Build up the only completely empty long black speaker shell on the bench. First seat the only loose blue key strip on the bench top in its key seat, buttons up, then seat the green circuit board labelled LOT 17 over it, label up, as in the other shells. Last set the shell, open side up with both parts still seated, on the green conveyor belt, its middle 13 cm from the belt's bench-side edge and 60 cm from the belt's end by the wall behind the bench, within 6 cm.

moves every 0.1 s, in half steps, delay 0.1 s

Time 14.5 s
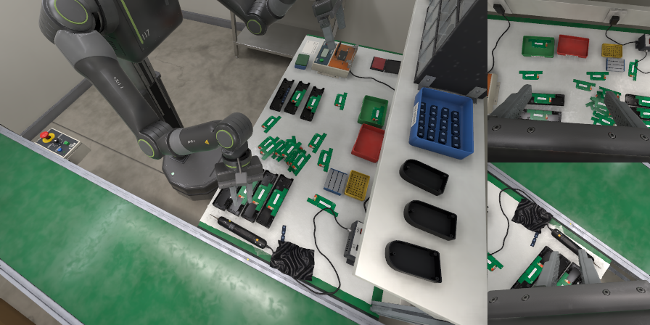C561 R490643300503590457403493478028e424629345 L567609427545586478457500410110e502614472

R587438493488524492500 L513482516
R587438493488524492500 L503492507499498497500
R584438494488522492500
R579442493488520492500 L497498501500500500500
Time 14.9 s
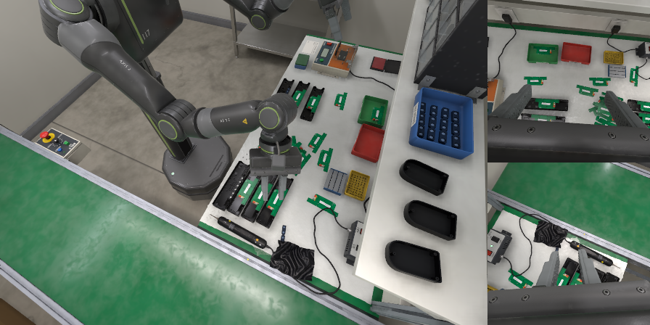C561 R510630298498586449400496497028e444612349 L570606430548585477457500410110e505612476

R563452496490518493500 L497498501
R542466499493512496500 L496498502
R519482501497506498500
hold
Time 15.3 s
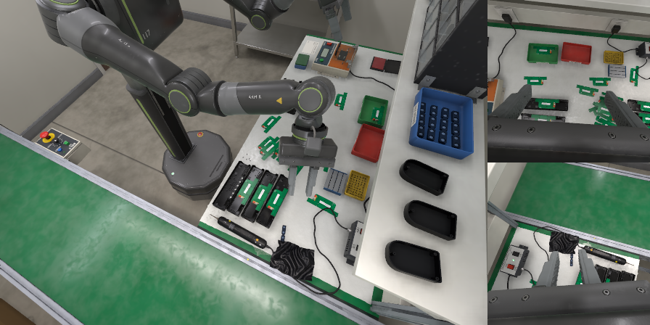C561 R523621297495583444400499508028e457592353 L570606430548585477457500410110e505612476

R496498499
hold
hold
hold
